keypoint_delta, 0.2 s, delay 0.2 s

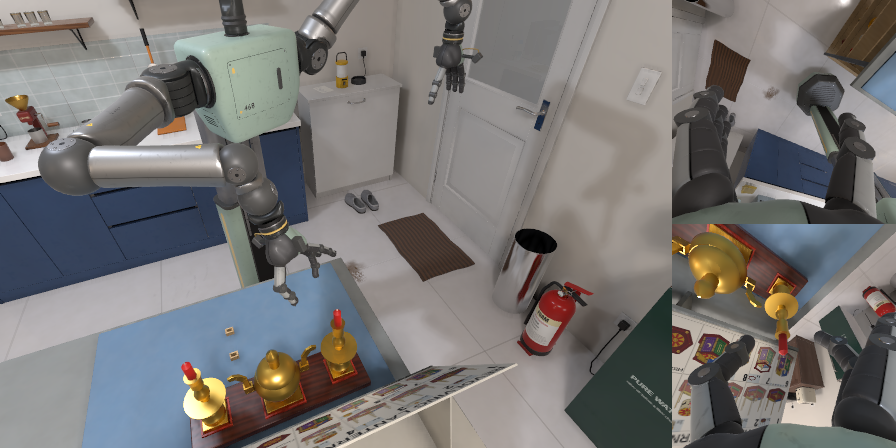R -92 597 525, 32 93 -17, 49 -1 87, 69, tips 0 -44 145, 23 101 131, 0 43 146, -23 102 129. L 336 388 1141, 0 100 0, -68 0 -73, 126, tips 0 76 145, 23 -74 147, 0 -74 147, -23 -74 147. Base. Camera 906, -2 63 78, 100 3 0

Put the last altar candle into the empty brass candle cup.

R493495543426502503502503439t500500500i500502498m500500500r500500501 L500500500 B500500500
